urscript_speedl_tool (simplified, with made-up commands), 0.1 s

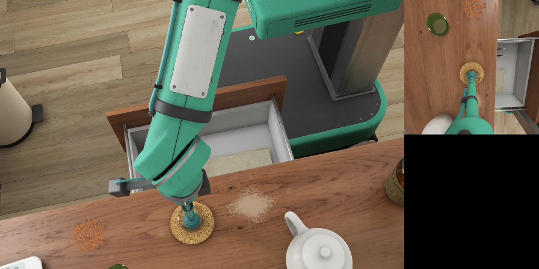R -76 865 250, 0 100 1, -30 -1 95, 0. Camera 1074, -6 89 45, 100 7 0

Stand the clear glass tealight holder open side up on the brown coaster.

speedl(in_tool([0.000, -0.002, 0.025, 0.00, 0.00, 0.00]), a=5)
rq_move(255)
